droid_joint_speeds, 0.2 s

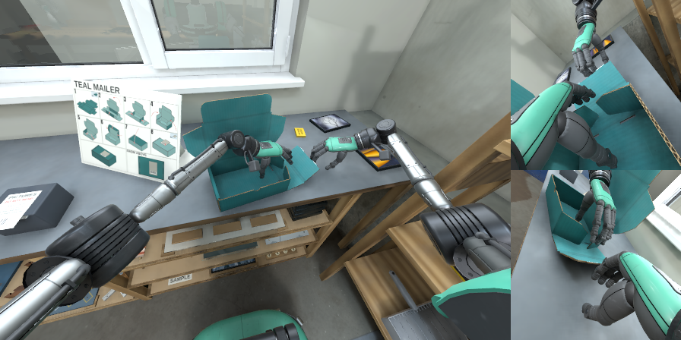R joints 47 44 -13 56 95 -86 -81, 568 -374 817, 9 26 -96, 38 88 27, 42, tips 15 18 124, 21 75 125, 4 76 125, -12 76 121, -27 78 109. L joints 66 -2 -58 57 76 -49 -41, 569 -193 824, 7 -28 -96, -22 93 -29, 96, tips 15 13 123, 21 -106 124, 4 -106 125, -13 -107 121, -28 -104 102. Torso joints 211. Base. Head -12 36. Camera 157 -18 1261, 68 -16 -71, -20 -98 3

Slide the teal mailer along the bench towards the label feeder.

[0.00, 0.00, 0.00, 0.00, 0.00, 0.00, 0.00, 0.56, 0.000, 0.000, 0.000, 0.000, 0.000, 0.000, 0.000, 0.000, 0.000, 0.000, 0.000, 0.000, 0.000, 0.000, 0.000, -0.09, 0.02, 0.02, 0.01, 0.02, 0.08, -0.11, 0.00, 0.000, 0.000, 0.000, 0.000, 0.000, 0.000, 0.000, 0.000, 0.000, 0.000, 0.000, 0.000, 0.000, 0.000, 0.000, 0.000, 0.000, 0.000, 0.00, 0.00, 0.00]
